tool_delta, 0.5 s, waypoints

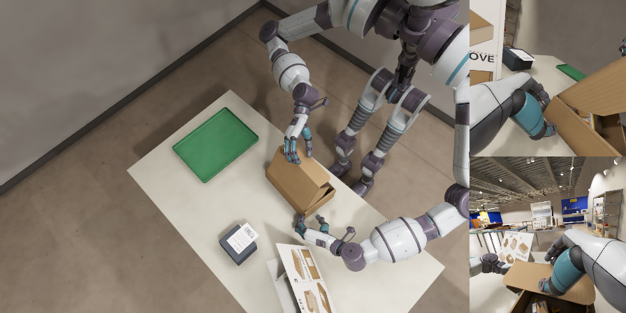R 150 1256 653, 22 69 -68, -76 -31 -57, 46, tips 22 25 154, 30 91 155, 6 92 155. L 180 1463 459, -6 58 81, 100 0 7, 46, tips 21 -25 153, 30 -91 155, 6 -91 155. Base. Camera 2291, -9 88 47, 100 10 0

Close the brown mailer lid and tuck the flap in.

R470452534471501475501t498499499i500500500m500499499 L500500500500500500501t500500500i500500500 B500500500
